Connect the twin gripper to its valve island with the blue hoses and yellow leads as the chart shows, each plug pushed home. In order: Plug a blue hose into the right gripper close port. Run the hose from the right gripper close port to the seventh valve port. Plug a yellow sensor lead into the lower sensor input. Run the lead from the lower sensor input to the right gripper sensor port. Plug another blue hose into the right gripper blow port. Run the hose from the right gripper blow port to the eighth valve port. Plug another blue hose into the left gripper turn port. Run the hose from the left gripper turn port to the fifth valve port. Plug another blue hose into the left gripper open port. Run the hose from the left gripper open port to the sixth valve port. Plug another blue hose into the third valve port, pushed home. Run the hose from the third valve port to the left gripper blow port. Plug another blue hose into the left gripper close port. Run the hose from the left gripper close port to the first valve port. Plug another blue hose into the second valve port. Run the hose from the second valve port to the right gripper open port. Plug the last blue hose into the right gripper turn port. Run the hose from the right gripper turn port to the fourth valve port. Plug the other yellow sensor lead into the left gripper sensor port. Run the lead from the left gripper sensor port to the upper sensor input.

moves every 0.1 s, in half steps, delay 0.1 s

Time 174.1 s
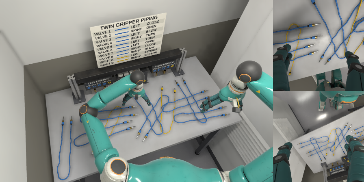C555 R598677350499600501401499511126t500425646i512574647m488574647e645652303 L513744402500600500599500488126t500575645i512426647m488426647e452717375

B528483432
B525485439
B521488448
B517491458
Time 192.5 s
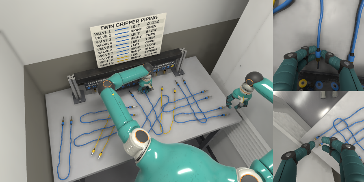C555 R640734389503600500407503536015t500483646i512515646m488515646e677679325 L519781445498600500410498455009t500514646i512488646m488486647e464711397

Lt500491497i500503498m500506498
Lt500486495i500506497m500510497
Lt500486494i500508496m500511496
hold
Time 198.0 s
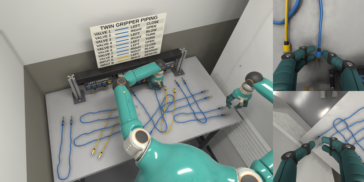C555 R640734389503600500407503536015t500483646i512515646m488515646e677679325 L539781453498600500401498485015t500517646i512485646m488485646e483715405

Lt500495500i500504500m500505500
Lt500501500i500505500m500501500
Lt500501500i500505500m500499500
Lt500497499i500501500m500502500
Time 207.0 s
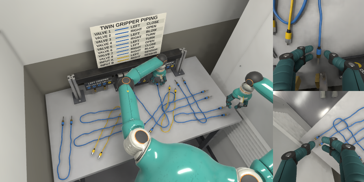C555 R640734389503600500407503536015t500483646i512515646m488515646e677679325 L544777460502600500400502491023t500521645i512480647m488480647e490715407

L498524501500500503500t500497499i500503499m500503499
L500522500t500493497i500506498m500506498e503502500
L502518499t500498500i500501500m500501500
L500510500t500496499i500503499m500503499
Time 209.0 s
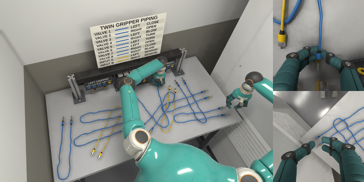C555 R640734389503600500407503536015t500483646i512515646m488515646e677679325 L544781460500600500400500492006t500514644i512492646m488489646e492717407

Lt500486494
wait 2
L497498500
L497490500
L500480500
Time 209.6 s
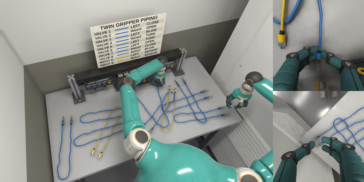C555 R640734389503600500407503536015t500483646i512515646m488515646e677679325 L543781460500600500400500492006t500514644i512492646m488489646e492717407

L503476500
hold
L500496500
hold
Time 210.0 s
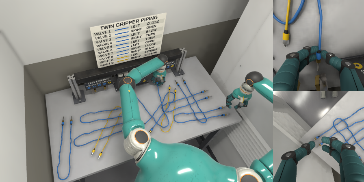C555 R640734389503600500407503536015t500483646i512515646m488515646e677679325 L543777460500600500400500492006t500514644i512492646m488489646e491715407

hold
L506490481t500479490i500516492m500517493
L514474461500498500500t500475487i500519490m500520491
L520450452500494500500t500475486i500520489m500521490
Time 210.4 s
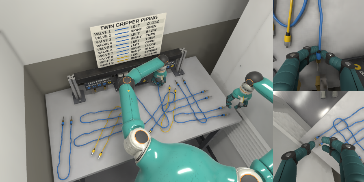C555 R640734389503600500407503536015t500483646i512515646m488515646e677679325 L544776458500600500400500492005t500513644i512492646m488489646e491715407

L521428453500488500500
L516404471500478500500
L511396492501468502500e509450496
L516416508512468504500t500478488i500519490m500519491e518452497
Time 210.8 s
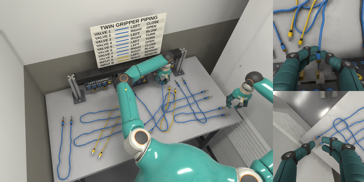C555 R640734389503600500407503536015t500483646i512515646m488515646e677679325 L548759450500600501402500479004t500512644i512492646m488489646e488708406

L520450515519474506500t500483492i500514493m500515493
L511492522503484500500
L499520526485494493500
L496522518484500494500t500483492
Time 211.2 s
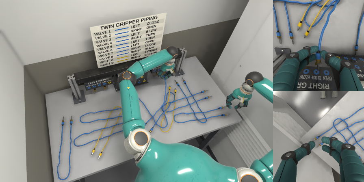C555 R640734389503600500407503536015t500483646i512515646m488515646e677678325 L550751453498600505407500463005t500512644i512492646m488488646e492702406

L500508507
L500500500
hold
hold
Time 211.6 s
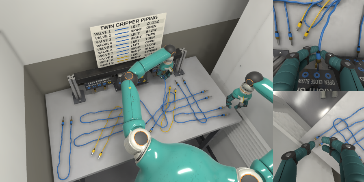C555 R640734389503600500407503536015t500483646i512515646m488515646e677678325 L550753455500600500407500464005t500512644i512492646m488488646e494704407

L496498508499504498500
L493492517496510498500
L494494519496510498500
L496500515
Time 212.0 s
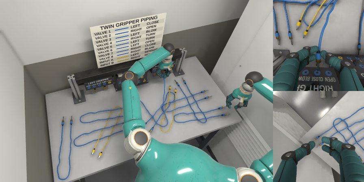C555 R640734389503600500407503536015t500483646i512515646m488515646e677678325 L549752457501600498405500468005t500512644i512492646m488488646e495704407

L497504510
L496504508
L496504508
L496502508
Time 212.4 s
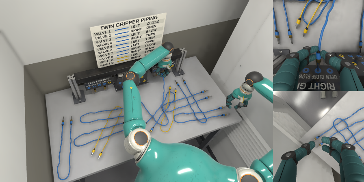C555 R640734389503600500407503536015t500483646i512515646m488515646e677678325 L548753459501600498405501469005t500512644i512492646m488488646e496704407

L497502507
L500500503
hold
hold
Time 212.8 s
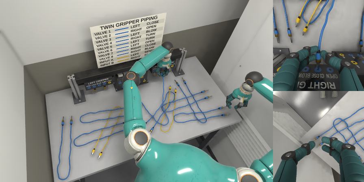C555 R640734389503600500407503536015t500483646i512515646m488515646e677678325 L548753460501600498405501469004t500512644i512493646m488488646e497704407

hold
L498500504
L497500510
L496500515
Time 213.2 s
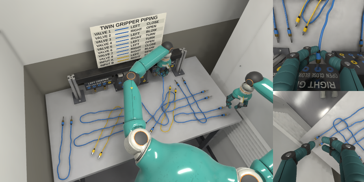C555 R640734389503600500407503536015t500483646i512515646m488515646e677678325 L548753461501600498405501469004t500512644i512493646m488488646e497704407

L492500520t500482491i500514493m500516493
L489500525t500479489i500516492m500518492
L485502530t500481491i500515493m500517493
L486506532t500486493i500511495m500513494
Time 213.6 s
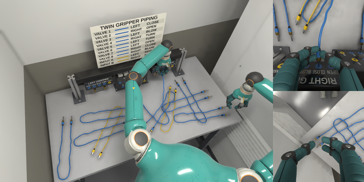C555 R640734389503600500407502536015t500483646i512515646m488515646e677678325 L547752463502600497405501470000t500508642i512494645m488491645e500704408

L484510533502498503500t500490496m500510496
L483510534t500489495m500511495
hold
Lt500487494i500512494m500511495
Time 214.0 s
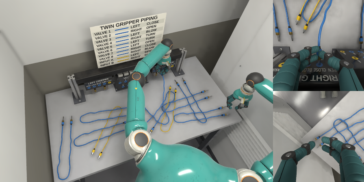C555 R640734388502600500407502536015t500483646i512515646m488515646e677678325 L548751464501600495404500471000t500508643i512494645m488493645e504704408

hold
L482510530t500487494i500513494m500512495
L490506517t500492496i500507496m500507497
L498502501t500502500i500496499m500497500
L500502497t500510503i500489501m500490502
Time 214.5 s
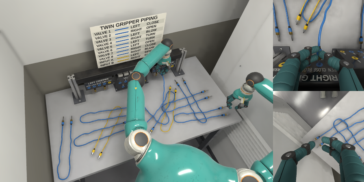C555 R640734389502600500407502536015t500483646i512515646m488515646e677678325 L548751464501600497405500470000t500508643i512495646m488493645e502704408

Lt500511503i500487501m500490502
Lt500511503i500488502m500491502
L502500499i500495501m500496501
Lt500501500i500499500m500499500
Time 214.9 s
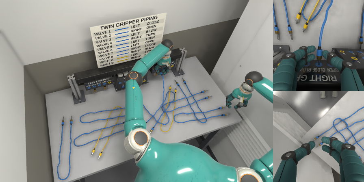C555 R640734389503600500407503536015t500483646i512515646m488515646e677678325 L548751464501600498405500469020t500519646i512482646m488482647e501704408

Lt500499500
Li500501500
Lt500499500
hold
L498500494508498501500
L496500488515498504500
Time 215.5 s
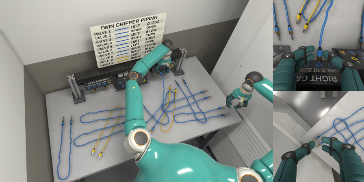C555 R640734389503600500407503536015t500483646i512515646m488515646e677678325 L548751463500600499405500469019t500519646i512482647m488482647e499704408

L496506491
L499510498504500502500
L501510502
L501504502500500500500
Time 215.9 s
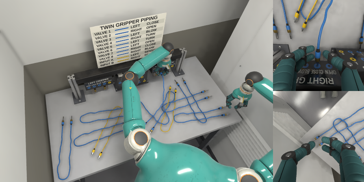C555 R640734389503600500407503536015t500483646i512515646m488515646e677678325 L547753462498600506405500468019t500519646i512482647m488482647e496704407

hold
Lt500496500i500504500m500504500
Lt500495500i500505500m500505500
Lt500495500i500505500m500505500
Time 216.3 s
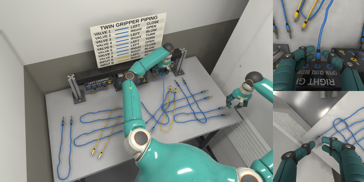C555 R640734389503600500407503536015t500483646i512515646m488515646e677678325 L547753462498600505405500468018t500518646i512483647m488483647e496704407

Lt500495500i500505500m500505500
Lt500499500i500505500m500501500
Li500505500
Lt500496498i500502499m500504498
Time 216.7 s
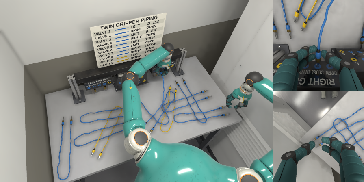C555 R640734389503600500407503536015t500483646i512515646m488515646e677678325 L547753462498600505405500468009t500514646i512489647m488486647e496704407

Lt500490496i500506497m500509497
Lt500484493i500510495m500512495
Lt500483493i500511495m500513495
hold
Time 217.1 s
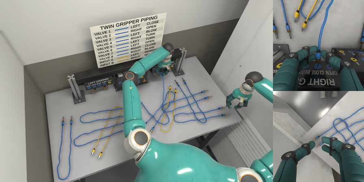C555 R640734389503600500407503536015t500483646i512515646m488515646e677678325 L547753462498600505405500468007t500513645i512490646m488487647e496704407

hold
L500498503493498497500t500478488i500516492m500519492
L499498506489496495500t500473485i500520490m500523490
L499498508t500473484i500521489m500523489
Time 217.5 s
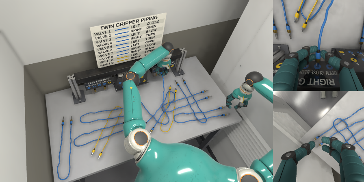C555 R640734389503600500407503536015t500483646i512515646m488515646e677678325 L547753462500600501406500467006t500512645i512490646m488487647e497705408

L495500511497498500500t500473484
L494500512
L495500513
L493500515
